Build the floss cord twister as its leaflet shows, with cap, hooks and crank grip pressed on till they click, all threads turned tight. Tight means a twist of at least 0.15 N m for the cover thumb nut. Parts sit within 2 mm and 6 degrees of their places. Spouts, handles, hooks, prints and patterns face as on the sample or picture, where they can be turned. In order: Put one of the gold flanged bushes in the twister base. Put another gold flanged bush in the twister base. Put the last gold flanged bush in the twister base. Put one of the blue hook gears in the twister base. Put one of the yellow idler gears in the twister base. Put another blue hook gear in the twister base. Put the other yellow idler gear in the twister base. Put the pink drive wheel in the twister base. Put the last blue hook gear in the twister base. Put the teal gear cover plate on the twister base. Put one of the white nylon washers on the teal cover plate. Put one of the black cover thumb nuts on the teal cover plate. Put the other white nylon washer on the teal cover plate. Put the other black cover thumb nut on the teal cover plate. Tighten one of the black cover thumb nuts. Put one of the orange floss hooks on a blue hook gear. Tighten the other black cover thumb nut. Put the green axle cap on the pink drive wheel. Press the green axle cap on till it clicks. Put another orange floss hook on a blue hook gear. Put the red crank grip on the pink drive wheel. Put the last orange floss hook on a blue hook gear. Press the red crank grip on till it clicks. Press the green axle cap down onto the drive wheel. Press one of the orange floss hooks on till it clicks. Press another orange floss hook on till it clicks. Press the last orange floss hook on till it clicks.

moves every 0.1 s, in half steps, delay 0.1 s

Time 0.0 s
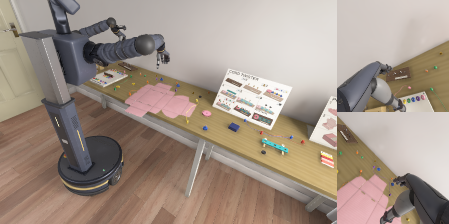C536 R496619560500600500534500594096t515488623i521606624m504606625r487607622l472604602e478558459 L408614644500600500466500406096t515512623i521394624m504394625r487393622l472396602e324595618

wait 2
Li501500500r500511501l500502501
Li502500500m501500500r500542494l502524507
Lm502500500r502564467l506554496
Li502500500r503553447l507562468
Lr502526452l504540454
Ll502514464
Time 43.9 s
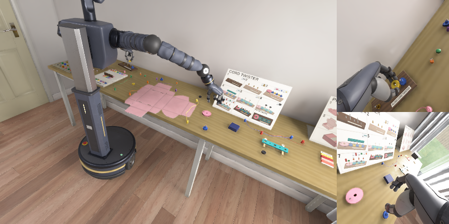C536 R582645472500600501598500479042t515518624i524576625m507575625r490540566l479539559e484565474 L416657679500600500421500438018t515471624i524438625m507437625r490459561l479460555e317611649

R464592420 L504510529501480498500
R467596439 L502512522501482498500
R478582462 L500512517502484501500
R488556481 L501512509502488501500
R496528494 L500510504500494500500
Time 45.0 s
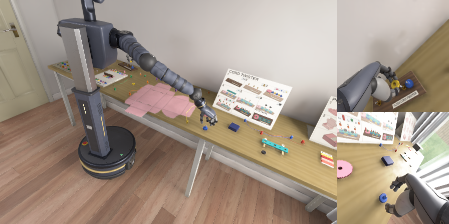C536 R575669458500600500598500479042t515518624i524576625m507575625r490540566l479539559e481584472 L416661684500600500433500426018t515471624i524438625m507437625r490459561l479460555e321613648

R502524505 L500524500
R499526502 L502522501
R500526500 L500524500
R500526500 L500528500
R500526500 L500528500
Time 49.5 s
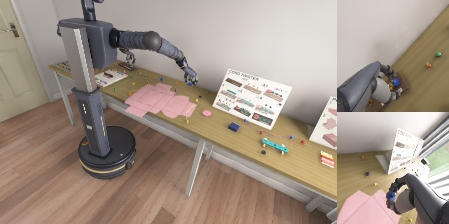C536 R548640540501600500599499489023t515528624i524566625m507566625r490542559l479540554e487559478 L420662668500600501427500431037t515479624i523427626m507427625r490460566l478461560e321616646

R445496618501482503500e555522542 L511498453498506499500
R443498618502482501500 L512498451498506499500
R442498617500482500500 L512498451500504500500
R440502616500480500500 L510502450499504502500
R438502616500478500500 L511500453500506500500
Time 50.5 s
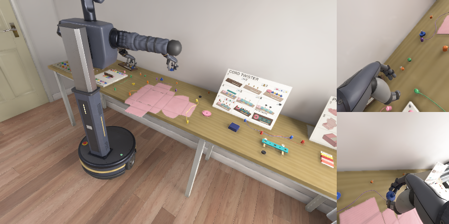C536 R515640602500600500597500526023t515528624i524566625m507566625r490542559l479540554e517576520 L426662642500600500421500438037t515479624i523427626m507427625r490460566l478461560e328621644

R424508606500476500500 L509504452500504500500
R423508604502476501500 L510504450498506499500
R421510603502476501500e500530620 L509504452
R418510600500476500500 L509504452500504500500
R416510599500478500500 L509504452500506500500
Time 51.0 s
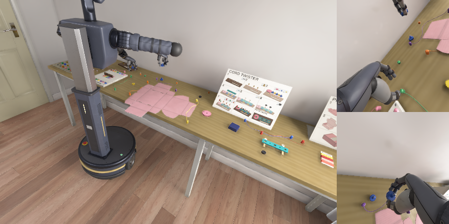C536 R494643629500600500589500546023t515528624i524566625m507566625r490542559l479540554e519586552 L429663629500600500419500441037t515479624i523427626m507427625r490460566l478461560e333626641

R413512596500478500500 L511504453e524506492
R411514595500476500500 L512504451500504500500
R410514592503476499500 L510506450500506500500
R407514589502478501500 L509508452499506502500
R402514585502480501500e440516597 L509508454500504500500
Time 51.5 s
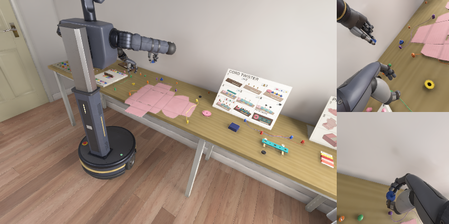C536 R470646654500600499577500564023t515528624i524566625m507566625r490542559l479540554e508594581 L432665616500600500416500445037t515479624i523427626m507427625r490460566l478461560e339628638

R401516583502480501500e436510591 L511508453500504500500
R398518579502482501500 L509510452500506500500
R397520575500484500500 L509512452500506500500
R393522571 L510514455500506500500
R390524566e400516574 L509516459500504500500
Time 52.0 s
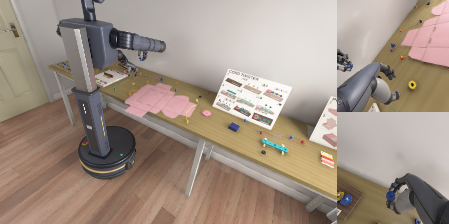C536 R443651675500600499567501574023t515528624i524566625m507566625r490542559l479540554e487598604 L435667604500600500414500449037t515479624i523427626m507427625r490460566l478461560e345632634

R388530561e395512565 L507516464500504500500
R390532555 L504518472500504500500
R397540543 L505518481500504500500
R412546531 L503518486500504500500
R444542518 L501514492
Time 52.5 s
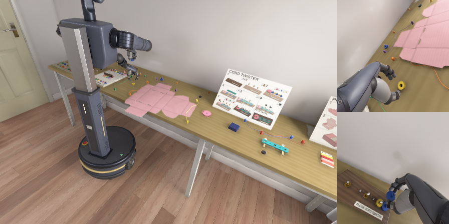C536 R414661688500600499567501574023t515528624i524566625m507566625r490542559l479540554e459603617 L436672597500600500412500452037t515479624i523427626m507427625r490460566l478461560e347635630

R476530508 L501510496
R495516502 L503506499
hold
hold
hold
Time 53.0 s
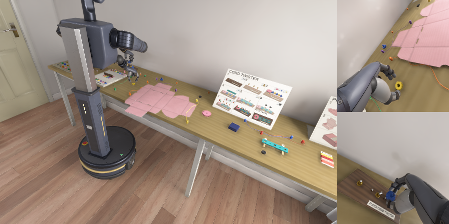C536 R411665689500600500567500574023t515528624i524566625m507566625r490542559l479540554e454605617 L437674597500600500412500453037t515479624i523427626m507427625r490460566l478461560e347636629

R500510500 L497510501
R500520500 L499520502
R498526499 L500522500e496500500
R498524499 L500518500
R498518499 L500516500
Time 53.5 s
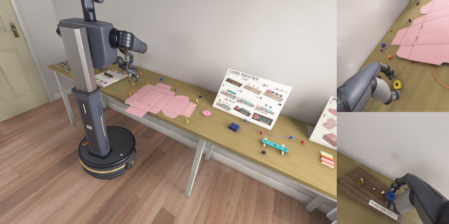C536 R411670689500600500567500574023t515528624i524566625m507566625r490542559l479540554e453607616 L437678597500600500412500453037t515479624i523427626m507427625r490460566l478461560e346636629

R500512500 L501516498
R500508500 L500510500
R500508500
R500510500e499498502 L500500500
R500514500
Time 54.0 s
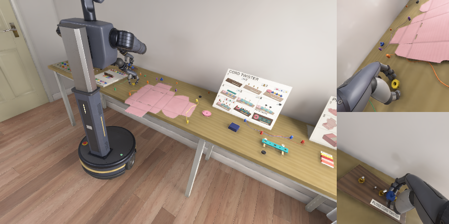C536 R411673689500600500567500574023t515528624i524566625m507566625r490542559l479540554e452608616 L437680597500600500412500453037t515479624i523427626m507427625r490460566l478461560e346637629

R500514500
R500512500
R500506500 Li501500500
hold
hold
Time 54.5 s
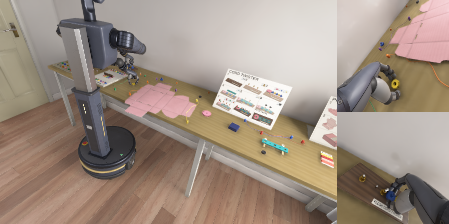C536 R411675689500600500567500574023t515528624i524566625m507566625r490542559l479540554e452609616 L437680597500600500412500453037t515479624i524427626m507427625r490460566l478461560e346637629

Rt500502500m500498500 Lt500492500i500509500m500509500
Rt501500500i500500501m500499500 Lt500488500i499512500m500512500
R500500500t500499500i500502500m500502500 Lt500494500i499506500m500506500
Rt500497500i500503500m500503500 Lt500494499i499503499m499502499r500500499l501500499
Rt500496500i500505500m500505500 Lt501495499i500503499m499501499r500500497l501500497
Ri500503500m500503500
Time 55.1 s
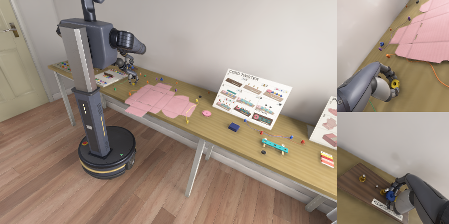C536 R411676689500600500567500574029t515525624i524569626m507569625r490542559l479540554e452609616 L437680597500600500412500453020t515470624i523436625m506436625r490460565l479461559e346637629

Rt500497500i500502500m500502500r500499503l500500502 Li500504499m500502499r500500497
Rr500499505l500498503 Lt500495499m500503499r500500497l500500498
R500496500 L500498500l500500498
R500488500r500499503l501499503 L500494500r500499498l500500498
R500474500r500500502 L500490500m500502500r500499498l500499498
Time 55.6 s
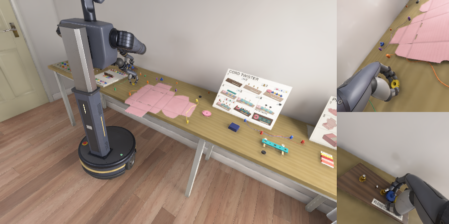C536 R411674689500600500567500574034t515523624i524571626m507571625r490541564l479538557e452609616 L437679597500600500412500453018t515470624i524437625m506437625r490460561l479461555e346637629

R498458499 L500486500
R516448487r500500501l500500501 L500482500
R544448463500504500500 L499480504
R572456437500508500500e595482475 L497478509498498499500
R589464422500510500500e609484459 L495476519500496500500
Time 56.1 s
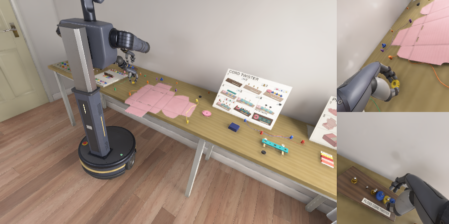C536 R419663682500600500569500572034t515522624i524571626m507571625r490540566l479539559e465604614 L436675598500600500412500452018t515470624i524437625m506437625r490459559l479460554e346636630

R596472414500508500500e611488448 L493476531500494500500
R597478410498506499500e609490436 L487476540500494500500
R598478408498506499500e604486428 L484478548500494500500
R596480408498508499500e598484419 L485480552500494500500
R597482406498508499500e590482412 L485482552
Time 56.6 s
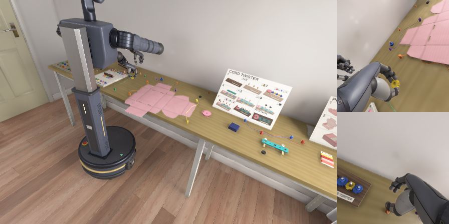C536 R445656659500600501574499567034t515522624i524571626m507571625r490540566l479539559e493601597 L433669609500600500415500448018t515470624i524437625m506437625r490459559l479460554e341631635

R597484406498506499500e586480402 L483484551500496500500
R595486405497506501500e578476393 L482484553500494500500
R595486405497506501500e572472382 L482486553500494500500
R595486405500506500500e562464374 L484486554502496501500
R593486404500506500500 L484488554500496500500
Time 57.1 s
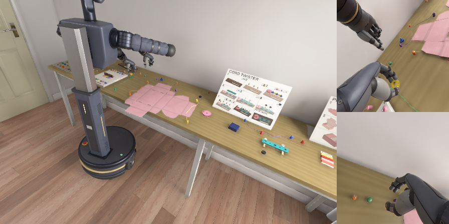C536 R470652634500600500577500563034t515522624i524571626m507571625r490540566l479539559e514594567 L428665623500600500417500444018t515470624i524437625m506437625r490459559l479460554e333626640

R591486404498506499500 L482488553500494500500
R591488404498506499500 L482488553500494500500
R591490404500506500500 L482488553500496500500
R591490404500506500500 L484490554500496500500
R590490401500506500500 L482490553500496500500e475476514
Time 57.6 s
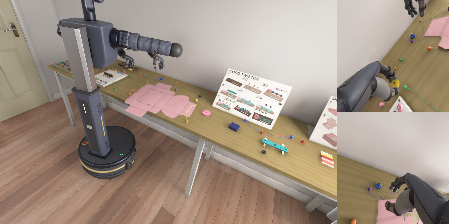C536 R495649609500600500581500559034t515522624i524571626m507571625r490540566l479539559e519581528 L424662637500600500420500441018t515470624i524437625m506437625r490459559l479460554e326622643

R590490401500506500500 L482490555500494500500
R590492401498506499500 L482490555
R590494401498506499500e438446385 L482492553500496500500
R591496399500506500500 L484492554500494500500
R589496399500506500500 L484492556
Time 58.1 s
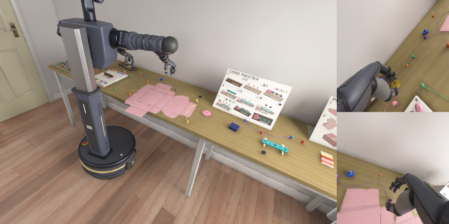C536 R519647582500600500584500555034t515522624i524571626m507571625r490540566l479539559e504565495 L419659652500600499422500437018t515470624i524437625m506437625r490459559l479460554e319617646

R587498398500506500500 L484492556502496501500
R586498400500506500500 L482492555502494501500
R586500400500506500500 L482494555500494500500
R587502398501506498500 L484494554500496500500
R585504397501506498500e479466494 L484494556501496498500
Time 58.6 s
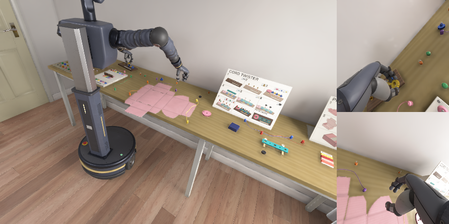C536 R543647555500600500586500550034t515522624i524571626m507571625r490540566l479539559e492552484 L415657666500600500425500434018t515470624i524437625m506437625r490459559l479460554e315613647

R583506397500506500500 L484496556501494498500
R579510401500506500500 L483498551500494500500
R574512410500506500500 L484498548500496500500e493484506
R569516417500506500500 L486498548500496500500m500503499r499499499
R571520411499506497500e555484587 L486500550500494500500
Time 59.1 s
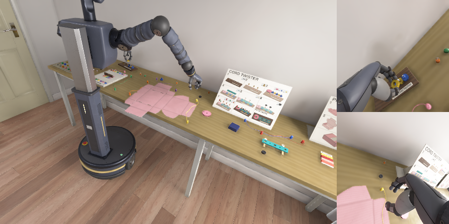C536 R563650530499600500589500545034t515522624i524571626m507571625r490540566l479539559e497540497 L410657680500600500428500430018t515470624i524437625m506437625r490459559l479460554e313610648

R575528402499506497500e556522568 L486504550500494500500
R574542399500508500500e553556546 L485504546500494500500
R570554402500508500500 L487506540
R558570419500508500500 L491510531500496500500
R541578443500506500500 L493514525502496501500
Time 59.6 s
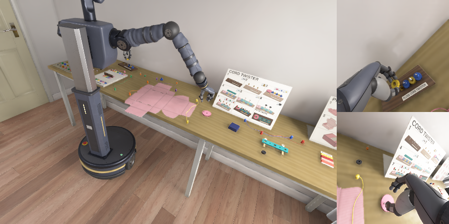C536 R582662505499600500592500540034t515522624i524571626m507571625r490540566l479539559e511556510 L407658692500600499431500427018t515470624i524437625m506437625r490459559l478460554e313609649

R521566472499504497500 L494514515502496501500
R510542491499504497500 L497512507
R501518498
L498504499
hold
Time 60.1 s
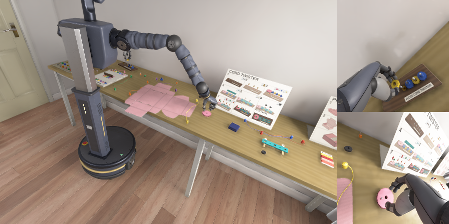C536 R585672501500600500593500537034t515522624i524571626m507571625r490540566l479539559e514567512 L406661694500600500433500426018t515470624i524437625m506437625r490459559l478460554e314610649

R500500500
Rt500496500i500504500m500504500
Rt500487500i500512500m500512500
Rt500480500i500520500m500520500
Rt500480500i500519500m500519500
hold
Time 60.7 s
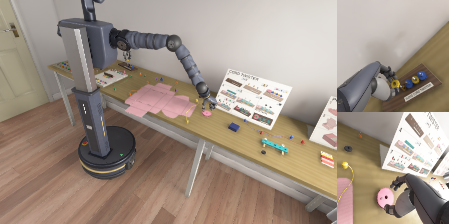C536 R585672501500600500593500537063t515508625i524586626m507586626r490540566l479539559e514567512 L406661694500600500433500426018t515470624i524437625m506437625r490459559l478460554e314610648

hold
hold
hold
R500502500
R502510501 L498508499498500499500
R503520503 L498518499
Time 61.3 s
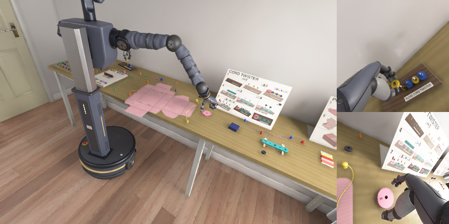C536 R585672501500600500593500537081t515499624i524594626m507594625r490540566l479539559e514568512 L406661694500600500433500426018t515470624i524437625m506437625r490459559l478460554e313610648

R503526503 L500524500
R502526501 L500522500
R500524500 L500524500
R498522499 L500528500
L500528500
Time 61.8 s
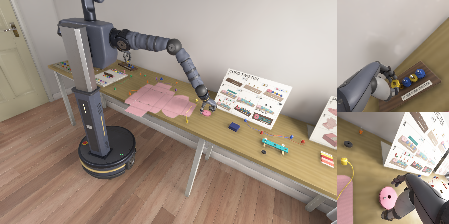C536 R585679502500600500593500537081t515499624i524594626m507594625r490540566l479539559e515575514 L406667694500600499433500426018t515470624i524437625m506437625r490459559l478460554e314613647

R500504500 L498524499
L500516500
L500512500
L500512500
L500514500
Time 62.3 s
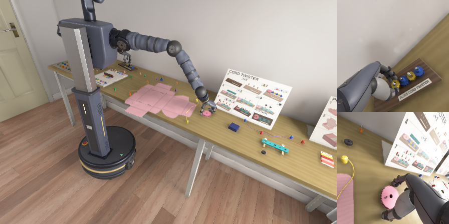C536 R585680502500600500593500537081t515499624i524594626m507594625r490540566l479539559e515575514 L406672694500600499433500426018t515470624i524437625m506437625r490459559l478460554e315615646

L500514500
L500512500
Rm499501500
hold
hold
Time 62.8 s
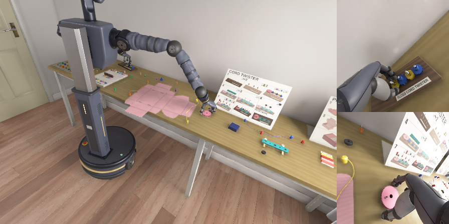C536 R585680502500600500593500537081t515499624i524594626m506595625r490540566l479539559e515575514 L406675694500600499433500426018t515470624i524437625m506437625r490459559l478460554e315616646

Rt500509500i500493500m500491500 Lt500497499i500501500m500501499
Rt500512500i500489500m500488500 Lt499500500i500501500m500501500
Rt500512500m501488500 Lt500502500i500498500m500498500
Rt500501500i500501500m500499500 Lt500503500i500497500m500497500
Rt500505500i500499500m500498500r500500498l500501499 Lt500504500i500495500m500496500
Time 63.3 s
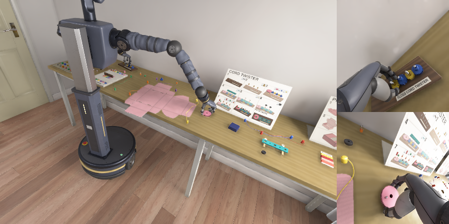C536 R585680502500600500593500537061t515509624i524585626m506584625r490540566l479539559e515575514 L406675694500600499433500426022t515472624i524435625m506435625r490459559l478460554e315616646

Rr500500497l501501498 Lt500504500m500495500r500500502l500500501
Rl501500497 Li500497500r500500503l500501503
Rt500505500i500497500m500496500r500500497l501500497 Lr500500504l500501504
Rr500500497 Lr500499503l501501504
Rl500501498 Lr500500502
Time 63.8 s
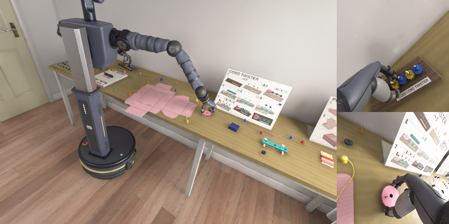C536 R585680502500600500593500537059t515511625i524585626m506584625r490540562l479539556e515575514 L406675694500600499433500426030t514476624i524431625m506431625r490459563l478461557e315616646

R500496500r500501498 L500498500r500500502
R500488500l500501499 L500494500l500500501
R497474503500498500500l500501499 L500488500
R491458512500494500500 L498482499r500501501
R477448532500490500500 L498476499e495484507
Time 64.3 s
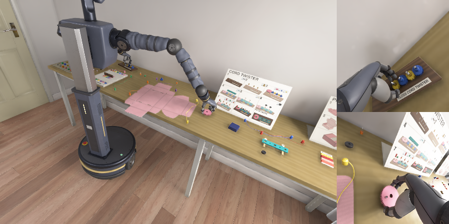C536 R585675503500600500592500539059t515510625i524584626m506584626r490541560l479541554e514569513 L406673694500600499433500426030t514476624i524431625m506431625r490459565l478461559e315616646

R457446563500486500500 L498474499r500501501
R442450587500484500500 L500470500
R435458600502482501500 L500468500
R434466603502482501500 L494460500
R433472605502482501500 L480456497
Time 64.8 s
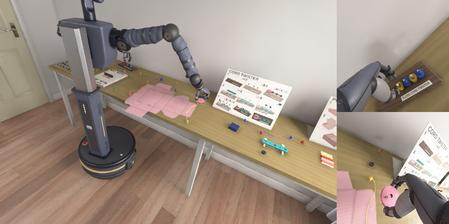C536 R570663525501600500585500552059t515510625i524584626m506584626r490541560l479541554e506550504 L406665693500600499433500426030t514476624i524431625m506431625r490460566l478461559e313611648

R433476601499482502500 L468456494
R435478595499484502500e460524430 L456462492
R438480592502484501500 L448470491
R438480598502484501500 L441476491
R434480603500484500500 L440480490
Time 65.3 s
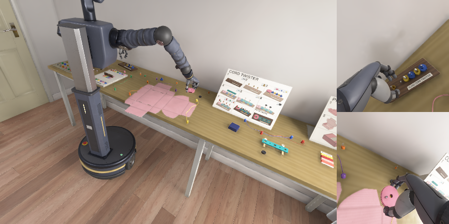C536 R553657550500600500576500564059t515510625i524584626m506584626r490541560l479541554e498555489 L394655691500600500433500426030t514476624i524431625m506430625r490460566l478461559e301607646

R433478605500484500500 L439482492
R434478602502484501500 L443484492
R437478594501486503500 L453486493
R449480579499490502500 L466488494e467482490
R465488555500494500500 L478492496
